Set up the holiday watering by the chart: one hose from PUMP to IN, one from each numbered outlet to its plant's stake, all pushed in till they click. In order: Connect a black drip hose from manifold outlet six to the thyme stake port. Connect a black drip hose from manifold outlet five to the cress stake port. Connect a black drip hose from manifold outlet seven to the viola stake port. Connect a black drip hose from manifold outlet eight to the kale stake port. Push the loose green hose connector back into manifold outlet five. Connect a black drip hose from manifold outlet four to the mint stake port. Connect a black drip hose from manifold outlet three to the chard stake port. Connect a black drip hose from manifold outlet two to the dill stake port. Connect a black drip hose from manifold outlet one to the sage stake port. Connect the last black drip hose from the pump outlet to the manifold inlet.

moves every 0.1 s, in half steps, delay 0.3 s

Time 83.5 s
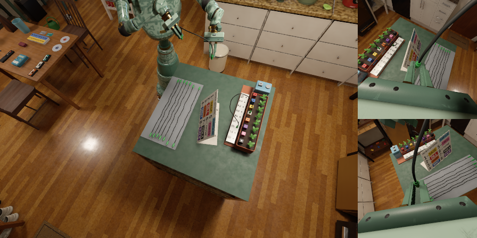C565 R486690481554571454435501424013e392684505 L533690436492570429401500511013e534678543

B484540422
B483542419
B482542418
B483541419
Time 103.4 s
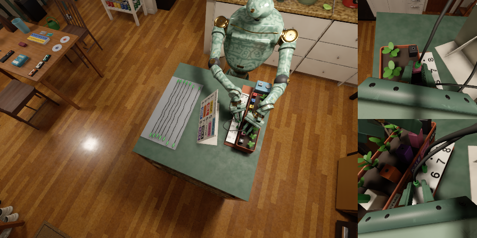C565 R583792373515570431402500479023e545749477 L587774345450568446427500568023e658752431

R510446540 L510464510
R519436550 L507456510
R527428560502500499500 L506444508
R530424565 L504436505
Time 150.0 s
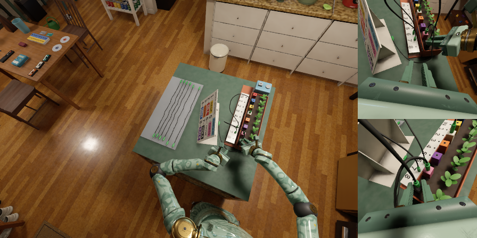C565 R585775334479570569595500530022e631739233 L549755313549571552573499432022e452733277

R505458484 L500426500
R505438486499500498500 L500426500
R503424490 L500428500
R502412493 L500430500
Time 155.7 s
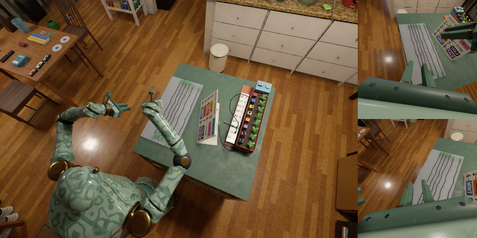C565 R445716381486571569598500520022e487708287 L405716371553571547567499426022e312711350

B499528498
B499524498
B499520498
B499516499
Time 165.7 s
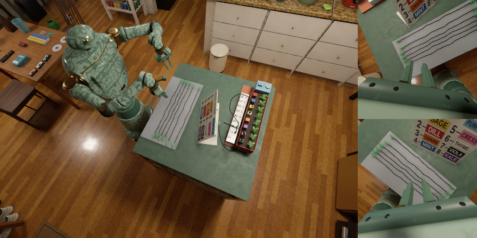C565 R457736397537593504548484414022e377708363 L464737461532592477412520456022e435711541

R451564437469478535500 L516562525545526507500
R451562437469480535500 L516560525545526507500
R453560436469480535500 L515560527546526508500e504520455
R453560436469480535500 L516560525548526507500
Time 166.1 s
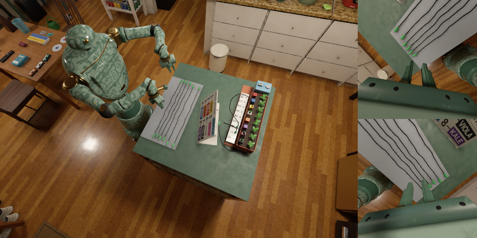C565 R447750384513598486565481426022e376709362 L467750466524597505405524482022e437712533

R454560437469480535500 L518560524548526507500
R454558437467480536500 L518558524545526507500e499516451
R454558437469480535500 L518558524545526507500e496516454
R456558440470480534500 L518558524545526507500e494518452
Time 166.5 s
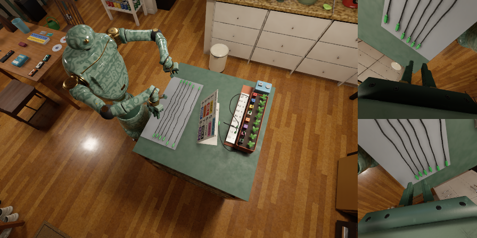C565 R438763370492593465579484441022e375713362 L471764472521592533402520508022e438716524

R460558445472482530500 L515560521542524506500e492526452
R472560459479486523500 L513562515531520505500
R481558474486490515500 L510560510521514502500
R490546490493494508500 L503550508
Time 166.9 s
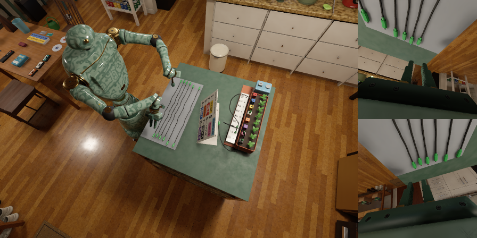C565 R428776357476579443589495455022e375719362 L475776477524579557405507531022e437719514

R496532498 L500534503502502499500
R498516501 L498518501
R498506501 L499508498
R500502500 L499502498500500500500
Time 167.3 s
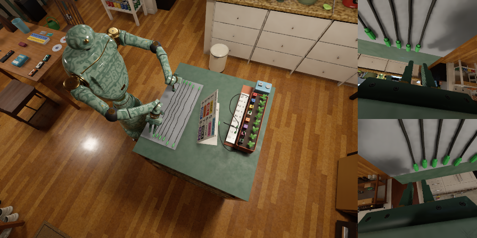C565 R425787352472571435592500461022e375728365 L477788479527571565408500539022e435728507

hold
hold
hold
hold
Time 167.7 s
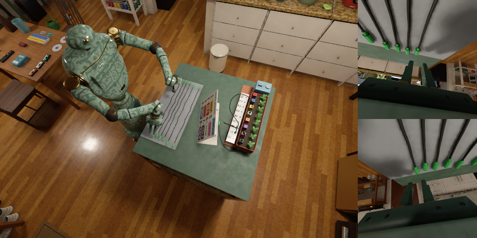C565 R425788352472571435592500461022e375729365 L477789479527571565408500539022e434730506

hold
R500498503
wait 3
R498508497 L502508503500502500500
R496520495 L504520505
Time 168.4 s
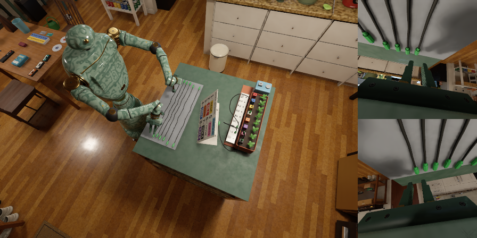C565 R425788352473571435592500461022e375729365 L477789479528571565408500539022e434730506

R496532495 L505532506500504500500
R499536496497500500500 L504536505
R498534497 L501534504
R497528500 L500528503
R498518501 L498520501
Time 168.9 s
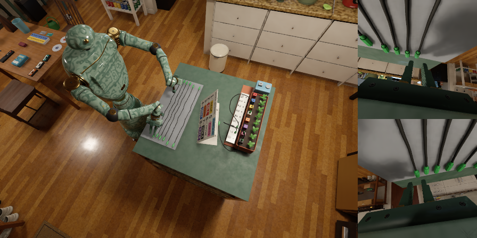C565 R425792351472571435592500461022e374732366 L478793480529571565409500540022e433732506

R501510502 L500510500
R500502500 L500504500
hold
hold
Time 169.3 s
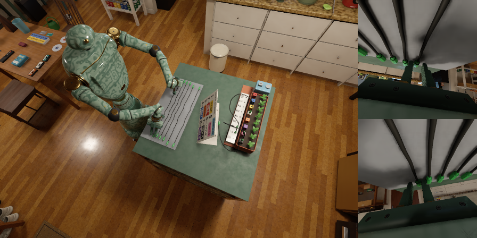C565 R424798351472570434592500461022e374735369 L478799480529571565409500541022e432736505

R500502500500502500478 L498504501500502500478
hold
hold
hold
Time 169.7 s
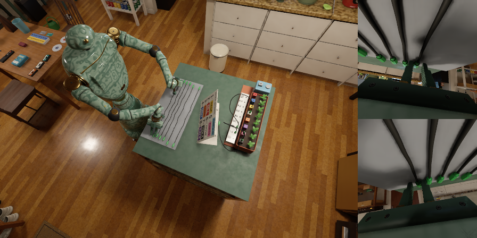C565 R424799351472570434592500461022e374736369 L478800480529570565409500541022e432736505

hold
hold
R498488501 L497488500
R500472503 L496470498
R501444502 L498440497
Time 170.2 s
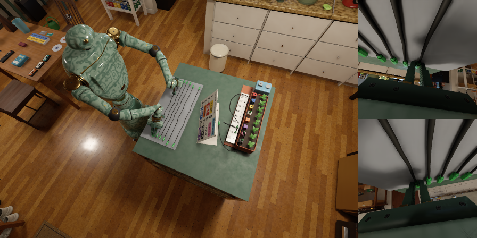C565 R425799351472570434592499460013e375736369 L478800480530570564409501542013e432736505

R501428504 L495418494498498501500
R504418505503502498500 L486412481493494500500
R507420502508504494500 L475418466486490498500
R513430501515508487500 L458430446475484496500
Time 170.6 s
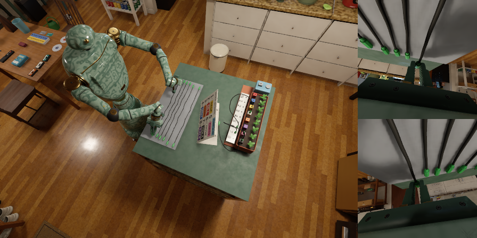C565 R425791351472570435592499460013e374733367 L478791479530571564409501542013e433733507

R520440500523512481500 L444440430462478496500
R526446498530514473500 L434448420456476495500
R530450498534516468500 L432450414455474496500
R532452496535516467500 L430450412452474496500
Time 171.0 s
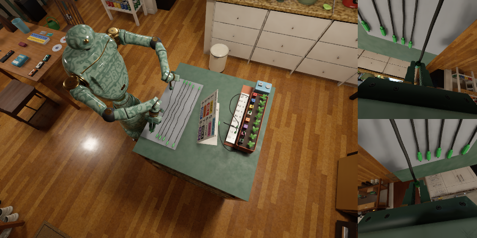C565 R427776352476577442590496457013e374722361 L471775471527579556406508534013e436720508

R532450496534516468500 L430450412452474496500e500478497
R532448496534516468500 L432450411452474496500e498484491
R533448498534514468500 L432450411452474496500e498484487
R535448497535514467500 L432448411451474494500e497484482
